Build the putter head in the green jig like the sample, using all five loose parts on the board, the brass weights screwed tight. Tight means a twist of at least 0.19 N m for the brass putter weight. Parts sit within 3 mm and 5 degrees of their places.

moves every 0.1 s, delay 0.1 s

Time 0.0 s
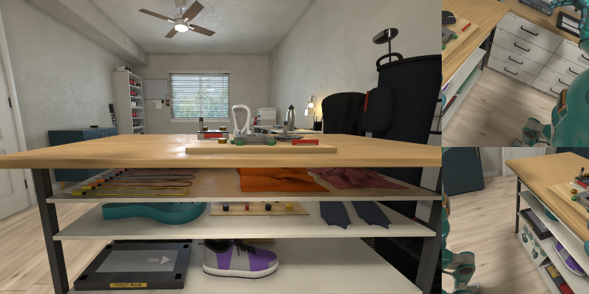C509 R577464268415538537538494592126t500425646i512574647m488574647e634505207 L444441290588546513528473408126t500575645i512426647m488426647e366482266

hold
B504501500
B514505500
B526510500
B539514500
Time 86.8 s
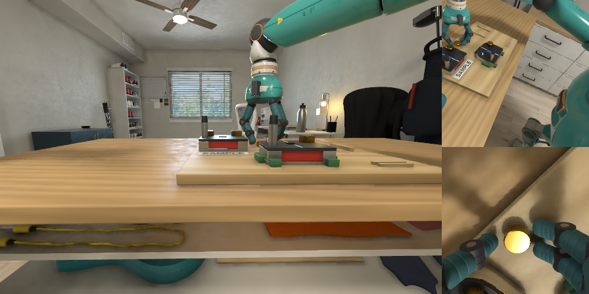C510 R525514358500600500576500435032t500475645i512524647m488524646e568456297 L444442291588546512527473408126t500575645i512426647m488426647e366483267

Rt500505500m500496500
Ri500495500m500496500
Rt500505500i500495500m500496500
Rt500505500i500495500m500496500
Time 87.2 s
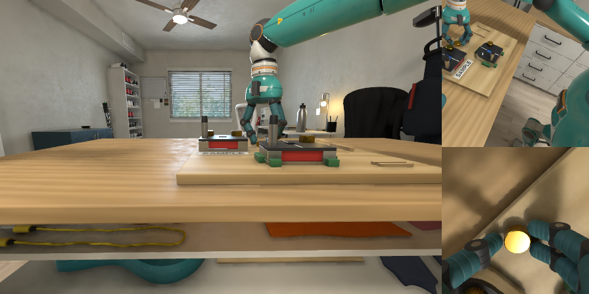C510 R525514358500600500576500435023t500480645i512519647m488520646e568456297 L444442291588546512527473408126t500575645i512426647m488426647e366483267

Rt500505500i500495500m500496500
Rt500499500i500499500m500499500
Rt500503499i500497499m500498500
Rt500507497i500495498m500496499
Rt500510496i500493497m500494498
hold
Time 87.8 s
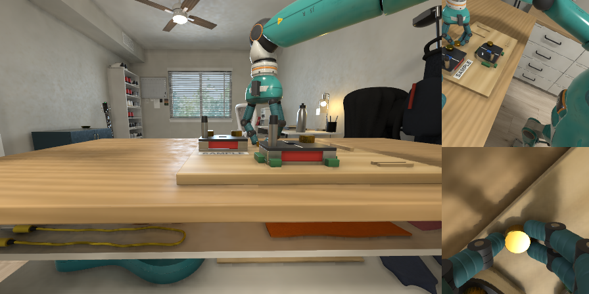C510 R525514358500600500576500435017t500483645i512516647m488518647e568456297 L444442291588546512527473408126t500575645i512426647m488426647e366483267

Ri500493497m500494498
hold
Rm500494498
hold
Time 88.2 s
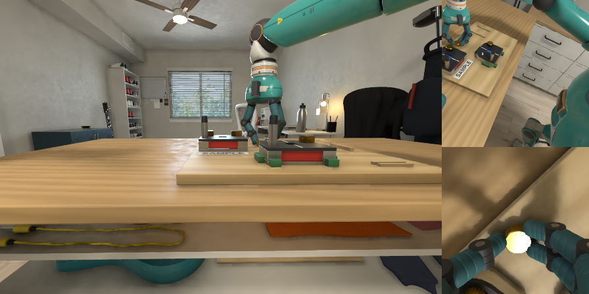C510 R525514358500600500576500435016t500483645i512515646m488518646e568456297 L444442291588546512527473408126t500575645i512426647m488426647e366483267

hold
R500497500
R500492499
R500483496500498500500
R499476491500495500500
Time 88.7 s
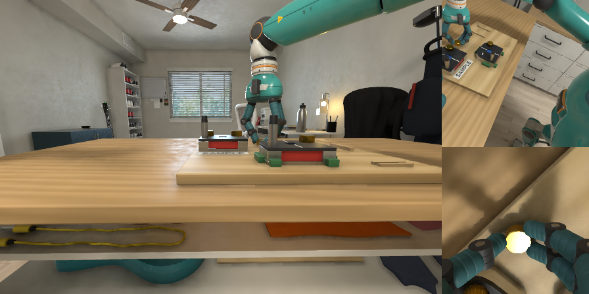C510 R525513358500600500576500435016t500483645i512515646m488518646e568455296 L444442291588546512527473408126t500575645i512426647m488426647e366483267

R498474483500489500500
R497476474500484500500
R496482465500478500500
R495490459500474500500
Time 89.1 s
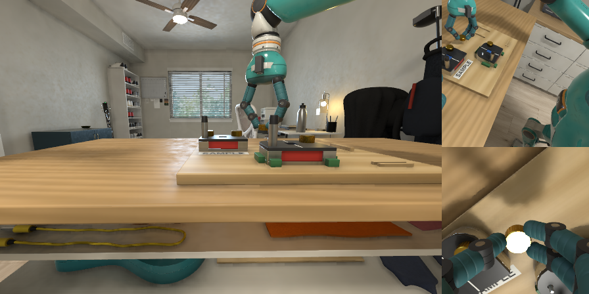C510 R524503350500600500585500448016t500483645i512515646m488518646e574449294 L444442291588546512527473408126t500575645i512426647m488426647e366483267

R494496457500472500500
R494500458500473500500e519494492
R495503466499478500500
R497504476499484500500
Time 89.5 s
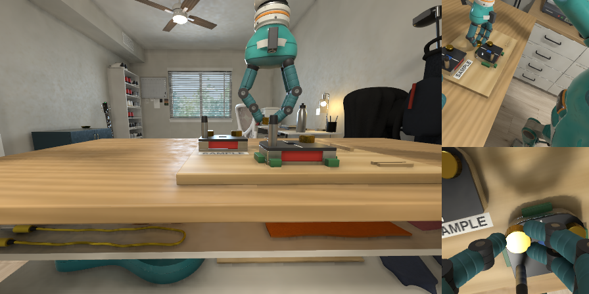C510 R522500332500600501599500486016t500483645i512515646m488518646e584446290 L444442291588546512527473408126t500575645i512426647m488426647e366483267

R498504488499491500500
R499503496499496500500
R499502500
hold
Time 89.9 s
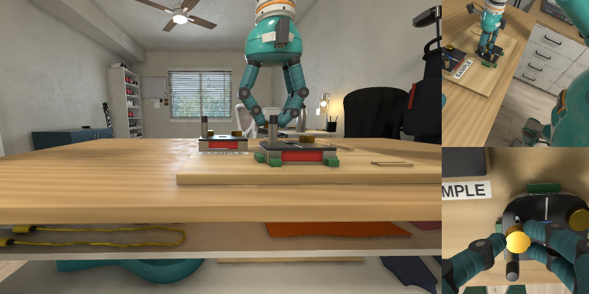C510 R521502325500600500600500502016t500483645i512515646m488518646e586446289 L444442291588546512527473408126t500575645i512426647m488426647e366483267

hold
hold
R500501500
R500502501
R500503502
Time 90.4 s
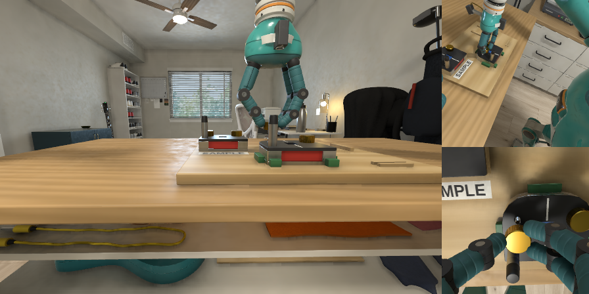C510 R521502326500600500600500502016t500483645i512515646m488518646e586446290 L444442291588546512527473408126t500575645i512426647m488426647e366483267

R500504503
R500504503
R500504503
R500504503
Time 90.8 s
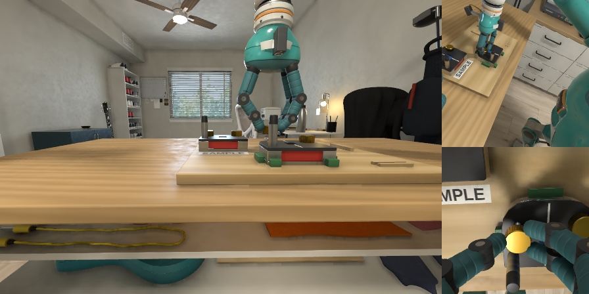C510 R521504327500600500600500502016t500483645i512515646m488518646e586447290 L444442291588546512527473408126t500575645i512426647m488426647e366483267

R500504502
R500504501
R500504501
R500504500
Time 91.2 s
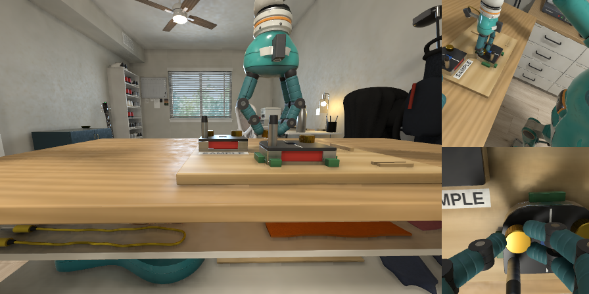C510 R521506328500600500600500502016t500483645i512515646m488518646e586448290 L444442291588546512527473408126t500575645i512426647m488426647e366483267

R500505500
R500499500
R500499500
hold
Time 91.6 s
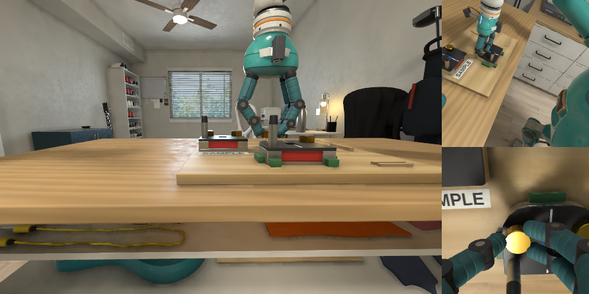C510 R521506328500600500600500502016t500483645i512515646m488517646e585449291 L444442291588546512527473408126t500575645i512426647m488426647e366483267

hold
Rt500508498i500494499m500493498
hold
hold
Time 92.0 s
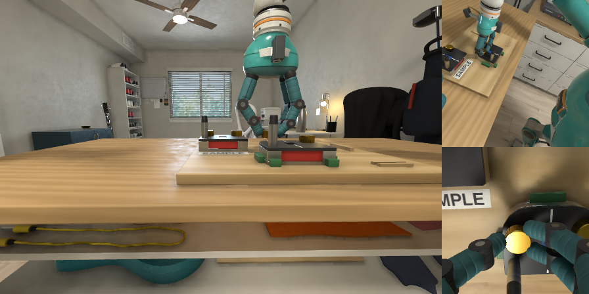C510 R521506328500600500600500502016t500483645i512516646m488517646e585449290 L444442291588546512527473408126t500575645i512426647m488426647e366483267

hold
R500501500
hold
R500499499
hold
R499499501
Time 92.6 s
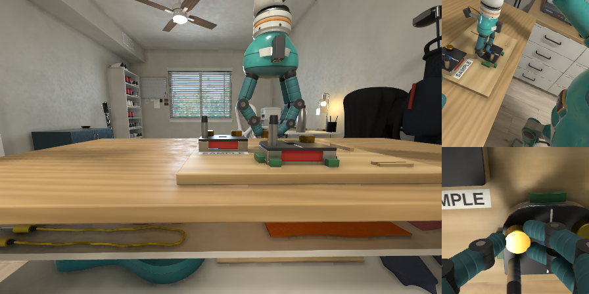C510 R521506327500600500600500502016t500483646i512516647m488517646e585448290 L444442291588546512527473408126t500575645i512426647m488426647e366483267

R500498502
R500499502
hold
R500501500
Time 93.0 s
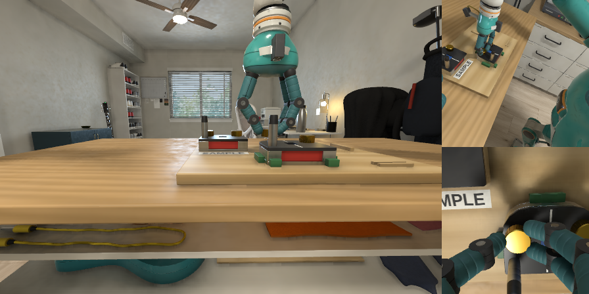C510 R521505328500600500600500502016t500483646i512516647m488517646e585448290 L444442291588546512527473408126t500575645i512426647m488426647e366483267

R500502500
hold
R500501500
R500502500
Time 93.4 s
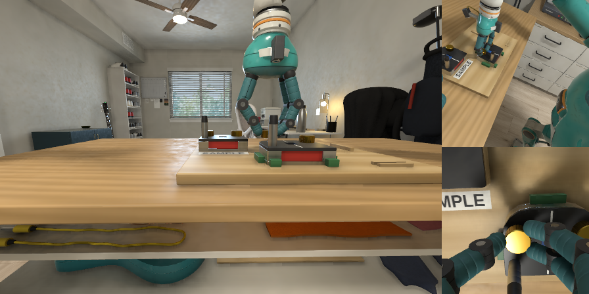C510 R521506328500600500600500502016t500483646i512516647m488517646e585449291 L444442291588546512527473408126t500575645i512426647m488426647e366483267

R500502499
R500501499
R501500499
R501499500
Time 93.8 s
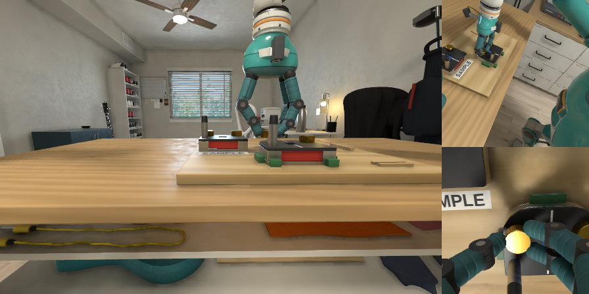C510 R521506328500600500600500502016t500483646i512516647m488517646e585449291 L444442291588546512527473408126t500575645i512426647m488426647e366483267

R501500500
hold
R500501500
R500501500
R500502500
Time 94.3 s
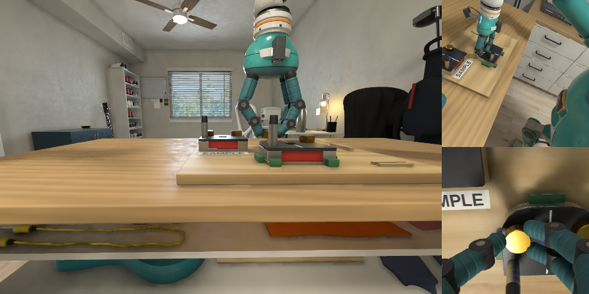C510 R521506328500600500600500502016t500483646i512516647m488517646e586449290 L444442291588546512527473408126t500575645i512426647m488426647e366483267

hold
R500501500
R500501500
R500502500
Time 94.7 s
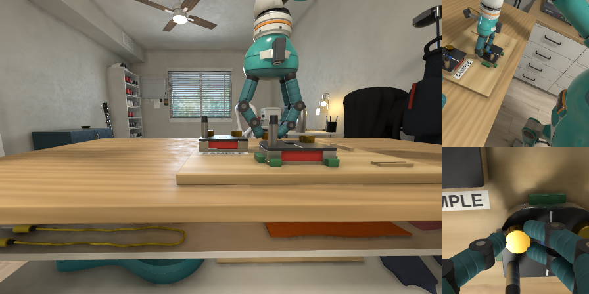C510 R521507328500600500600500502016t500483646i512516647m488517646e586449291 L444442291588546512527473408126t500575645i512426647m488426647e366483267

hold
R499501500
R499502500
R500502500
R500503500
R500502500
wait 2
R500501500
R500500500
hold
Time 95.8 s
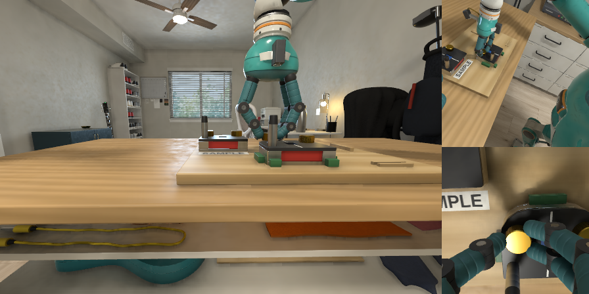C510 R521507328500600500600500502016t500484646i512516647m488517646e586449291 L444442291588546512527473408126t500575645i512426647m488426647e366483267

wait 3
R500500500500504500500m500494498
R500501500500523500500t500504499i500497499m500497499
R501501501500544500500t500501500i500499500m500499500
R501500501500553500500m500499500
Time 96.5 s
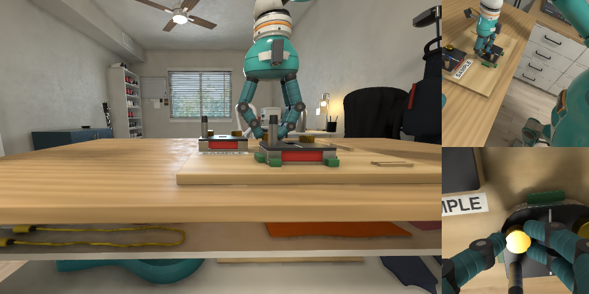C510 R521507328500600500599500487016t500483646i512516647m488518646e586449291 L444442291588546512527473408126t500575645i512426647m488426647e366483267

R501501500501551500500t500500499i500501500m500501500
R500501500501533500500t500499500i500502500m500502500
R500501499500509500500t500496500i500504500m500504500e500497499
R499501499499479500500t500494500i500507500m500505500
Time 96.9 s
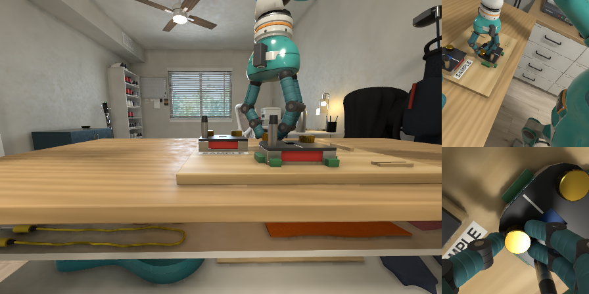C510 R521507328500600501569501428020t500481646i512517647m488519647e586447290 L444442291588546512527473408126t500575645i512426647m488426647e366483267

R499500499499456500500t500495499i500505499m500503500
R499500499500446500500t500498499m500501500
R500500499500444500500i500500499m500499500e501505501
R500500499500445500500
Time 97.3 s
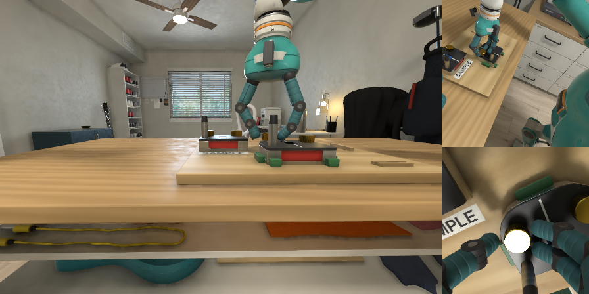C510 R521507328500600500596500473029t500476645i512522646m488523647e586449291 L444442291588546512527473408126t500575645i512426647m488426647e366483267

R500500500500445500500t500503500i500497500m500496500
R500500500500444500500t500504500i500496500m500495500
R501500500500449500500m500495500
R501501499500468500500t500504500i500496500m500496500
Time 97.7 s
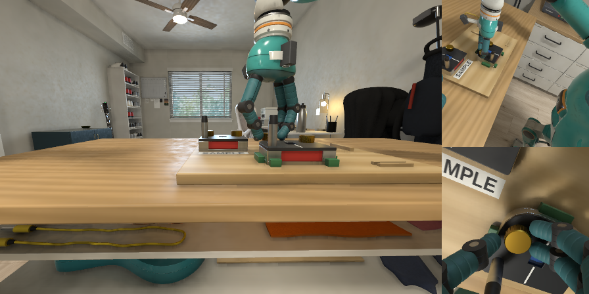C510 R521507327500600500585500553024t500479645i512520646m488520647e586452291 L444442291588546512527473408126t500575645i512426647m488426647e366483267

R500500500500491500500t500501500i500500501m500499500e501498499
R499500500500521500500t500505498i500497499m500495498
R499500501500544500500t500508497i500494498m500493497
R499500501500553500500t500506498i500495498m500494498
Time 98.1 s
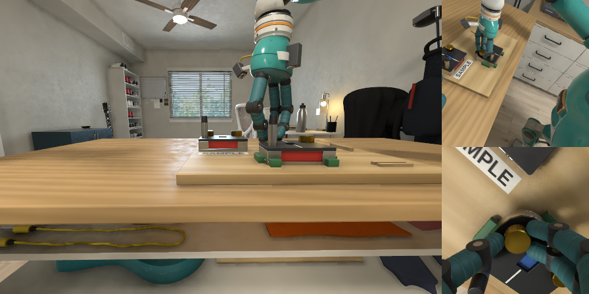C510 R521507327500600501576500565019t500482645i512518647m488517647e586452291 L444442291588546512527473408126t500575645i512426647m488426647e366483267

R500500501500555500500t500507497i500495498m500493497e497491499
R500500500500556500500t500509497i500494498m500492497
R500499500500556500500t500510496i500493498m500490497
R500499500500555500500t500512495i500491497m500489496
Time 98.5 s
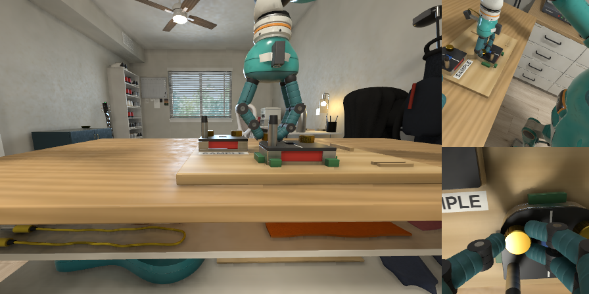C510 R521508328500600500598500479016t500483644i512516646m488516646e586449290 L444442291588546512527473408126t500575645i512426647m488426647e366483267

R500499501501552500500t500510496i500493497m500491497
R500499501501533500500t500503499i500498499m500497499
R500499500500508500500t500499500i500501500m500501500
R500499500500479500500t500498500i500502500m500502500e500500500
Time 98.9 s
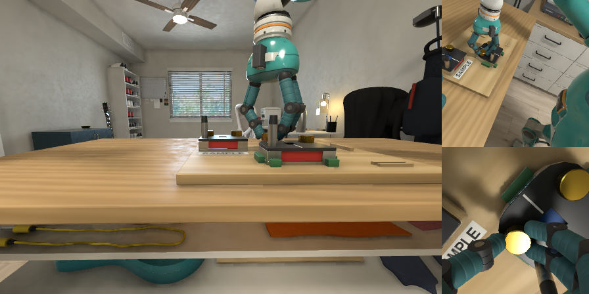C510 R521508328500600500570500428016t500483644i512516646m488516646e585447290 L444442291588546512527473408126t500575645i512426647m488426647e366483267

R500500499500456500500t500497500i500503500m500503500
R500500499500446500500t500498500
R500501500499445500500t500499500
R500500500499445500500t500499500i500501500m500502500e500504501
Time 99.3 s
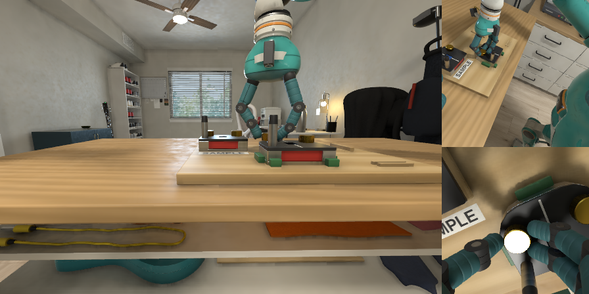C510 R521507328500600500596500473022t500480644i512519646m488519646e586449290 L444442291588546512527473408126t500575645i512426647m488426647e366483267

R500500499500445500500t500502501i500498501m500497500
R500500499500444500500i500497501m500496500
R501500499500448500500t500503501i500496501
R500500500500468500500t500503499i500498499
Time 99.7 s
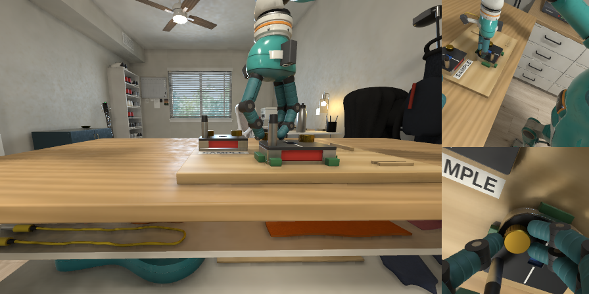C510 R521507327500600500585500553021t500481645i512519647m488518646e586451291 L444442291588546512527473408126t500575645i512426647m488426647e366482267

R500500500500492500500t500509496i500494497m500494498
R500500500500521500500t500515493i500489495m500490496
R500500501500544500500t500513495i500491497
R500500501500554500500t500513495i500491497m500489496e500492498
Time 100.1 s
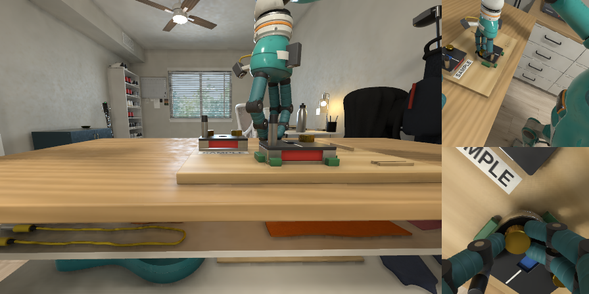C510 R521507327500600500576500565016t500483644i512516645m488516646e586452291 L444442291588546512527473408126t500575645i512426647m488426647e366482267

R500499500500555500500t500514495i500490497
R500499500501555500500
R500500501501556500500i500491497
R500500501500556500500e498491498
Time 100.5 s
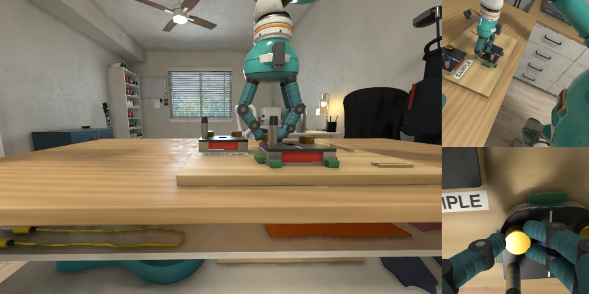C510 R521508328500600500599500489015t500484645i512515646m488516646e586450291 L444442291588546512527473408126t500575645i512426647m488426647e366483267

R500499500500552500500t500509496i500494498m500492497
R500499500500532500500t500503499i500498499m500497499
R500500500500508500500t500499500i500501500m500501500
R500500500500479500500t500498500i500502500m500502500
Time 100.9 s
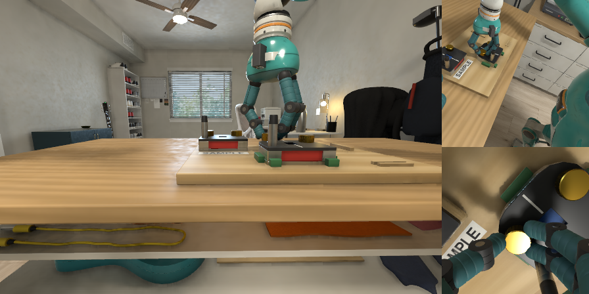C510 R521507328500600500570500428016t500483645i512516646m488516646e585447290 L444442291588546512527473408126t500575645i512426647m488426647e366483267

R499500499500456500500t500497500i500503500m500503500
R500500499500446500500
R500500500500445500500t500498500m500502500e501505501
R500500499499445500500t500498500i500502500
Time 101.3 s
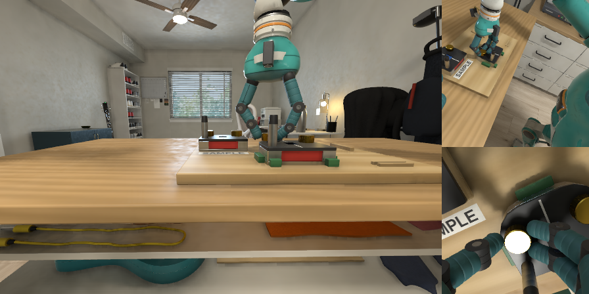C510 R521507328500600501596500473022t500480645i512519646m488519646e586449290 L444442291588546512527473408126t500575645i512426647m488426647e366483267

R500500499499445500500t500503501i500497501m500497501
R501500500500445500500
R501500500500448500500t500504500i500496500m500496500
R500500499500467500500t500504498i500498499m500498499
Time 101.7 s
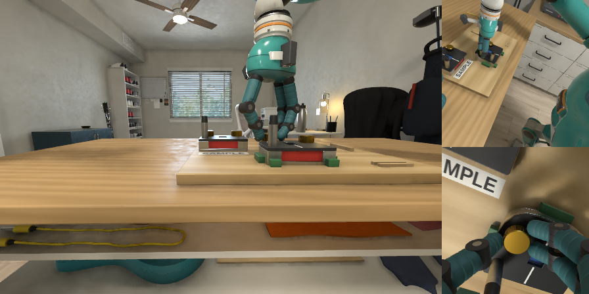C510 R521507327500600500579500561020t500481646i512517647m488518647e586453291 L444442291588546512527473408126t500575645i512426647m488426647e366483267

R500500500500492500500t500506497i500497498m500497498
R500500500500521500500m500497498e499494499
R500500501500544500500t500508497i500495498m500494498
R500499501500554500500t500512495i500492497m500491497
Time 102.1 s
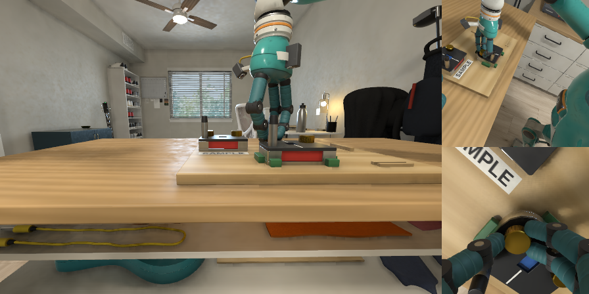C510 R521508327500600500576500565017t500483645i512516646m488517646e586452291 L444442291588546512527473408126t500575645i512426647m488426647e366483267

R500499501500555500500t500513494i500490496m500489496
R500500501501555500500
R500499500501556500500t500513495i500490497m500489496e499491498
R500499500500555500500t500513495m500488496
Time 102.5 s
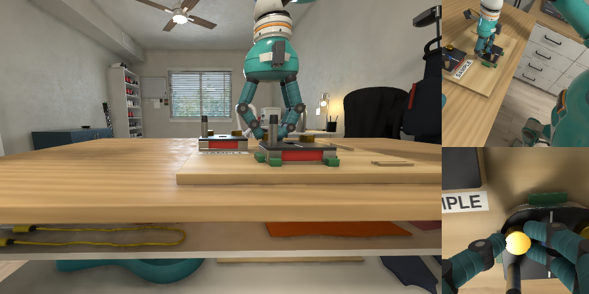C510 R521508328500600500599500489015t500484644i512515645m488516646e586450291 L444442291588546512527473408126t500575645i512426647m488426647e366483267

R500499500500552500500t500510496i500492498m500491497
R500499500500533500500t500504499i500498499m500497499
R500499500500512500500t500499500i500501500m500501500
Rt500498500i500502500m500502500
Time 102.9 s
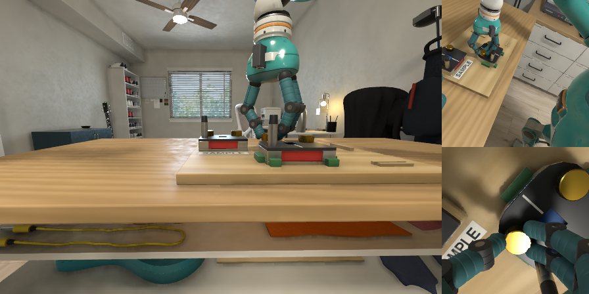C510 R521508328500600500569500428016t500483645i512516646m488517646e586447290 L444442291588546512527473408126t500575645i512426647m488426647e366483267

Rt500497500i500503500m500503500
Rt500498499i500502499
hold
R500501500500496500500t500499500i500501500
R500501500500477500500t500498501i500502501m500501500e500500500
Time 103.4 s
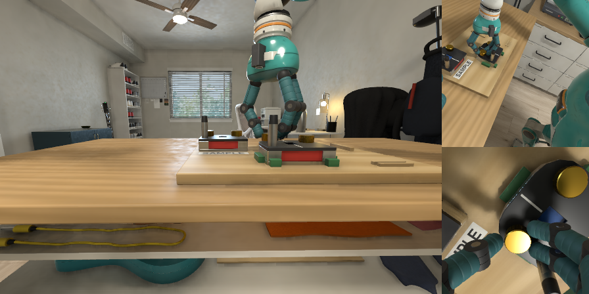C510 R521507328500600500569500427023t500480644i512519645m488520646e585447290 L444442291588546512527473408126t500575645i512426647m488426647e366483267

R501500499500456500500t500498501i500502501
R501500499500447500500t500498501i500502501m500501501
R501500499500445500500
R499500499500444500500m500501500
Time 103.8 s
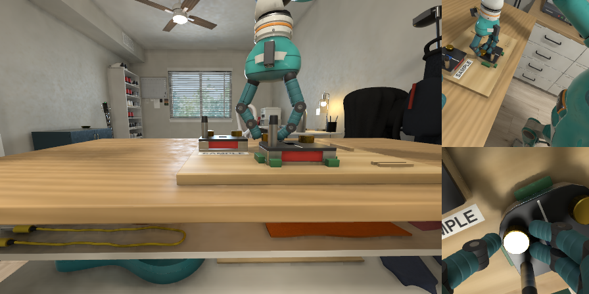C510 R521507328500600500598500483026t500478645i512521646m488521647e586450290 L444442291588546512527473408126t500575645i512426647m488426647e366483267

R500500499500444500500t500504500i500496500m500496500
R500500500500445500500t500505500i500495500m500495500e500504501
R501500500499449500500t500505500i500495500m500495500
R501500500500468499500t500502499i500499499m500499499
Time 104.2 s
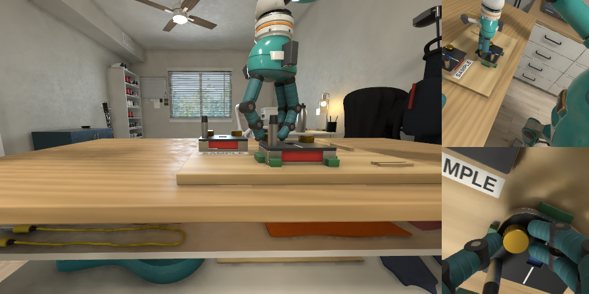C510 R521507327500600500579500561020t500480646i512518647m488518647e587452291 L444442291588546512527473408126t500575645i512426647m488426647e366483267

R501500500500492500500t500506497i500497498m500496498
R500500500500521500500t500509496i500495498m500495498
R500500501500544500500t500512495i500492497m500492497
R499499501500553500500t500515494i500490496m500490496
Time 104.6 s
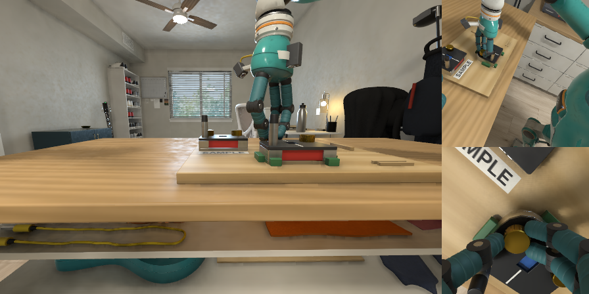C510 R521507327500600500576500565017t500482645i512516646m488516646e587452291 L444442291588546512527473408126t500575645i512426647m488426647e366482267

R500499501500555500500i500489496m500489496e498489498
R500499500501555500500t500515494i500488496m500488496
R500499500501556500500
R500500500500556500500
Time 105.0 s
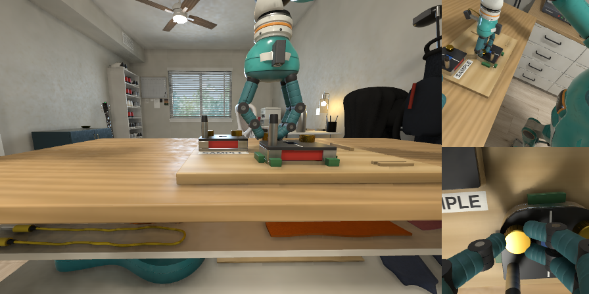C510 R521507328500600500599500489015t500483644i512515645m488516645e586449290 L444442291588546512527473408126t500575645i512426647m488426647e366482267

R501499501500552500500t500511496i500492497m500492497
R500499501500532500500t500504499i500497499m500497499
R500499500500508500500t500499500i500501500m500501500
R499499499500479500500t500498500i500502500m500502500
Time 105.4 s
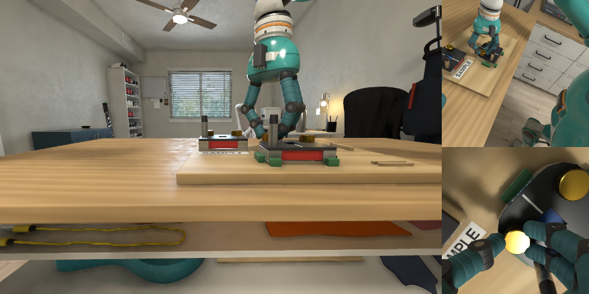C510 R521507328500600500569500428016t500483645i512515646m488516646e586447290 L444442291588546512527473408126t500575645i512426647m488426647e366483267

R499500499500456500500t500497500i500503500m500503500
R500500499500446500500e502506501
R500500500500445500500
R500501499500445500500m500501500
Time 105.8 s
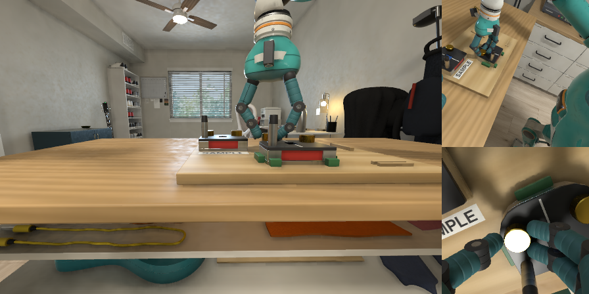C510 R521507328500600500596500473022t500480645i512519646m488519646e586449290 L444442291588546512527473408126t500575645i512426647m488426647e366482267

R500501499499445500500t500503501i500498501m500497501
R501500500500444500500t500504501i500497501e500503501
R501500500500448500500t500501500i500499500m500500501
R501500499500468500500t500504498i500497499m500497499
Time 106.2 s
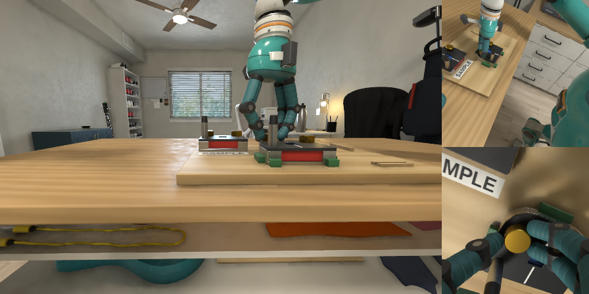C510 R521508327500600500585500553020t500481646i512518647m488518647e586452291 L444442291588546512527473408126t500575645i512426647m488426647e366483267

R500500499500492500500t500510495i500494497m500493497
R500500500500521500500t500510496i500493497
R499500501500544500500t500510496i500492497m500493497
R499499501500554500500t500508497i500493498m500494498
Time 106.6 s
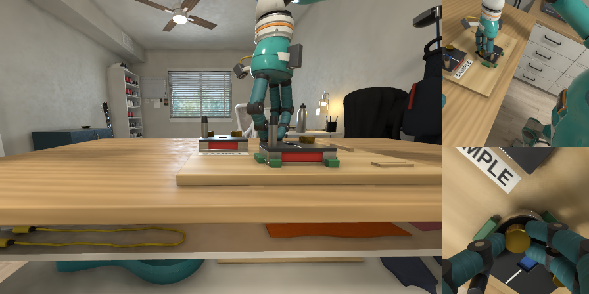C510 R521508327500600500576500565016t500483644i512517646m488516646e587453291 L444442291588546512527473408126t500575645i512426647m488426647e366483267

R500499501500555500500t500510497i500492498m500493498e497491499
R500499501500555500500t500512495i500491497m500492497
R500499501501556500500t500513495i500490497m500490497
R501499501501556500500m500490496
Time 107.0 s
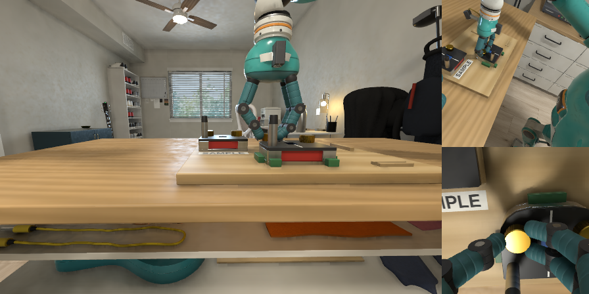C510 R521508328500600500598500479016t500483645i512516646m488516646e586449290 L444442291588546512527473408126t500575645i512426647m488426647e366483267

R501499500500552500500t500510496i500492497m500492497
R500499500500533500500t500504499i500497499m500498499
R500499500500508500500t500499500i500501500m500501500
R500499499500479500500t500498500i500502500m500502500e499498500
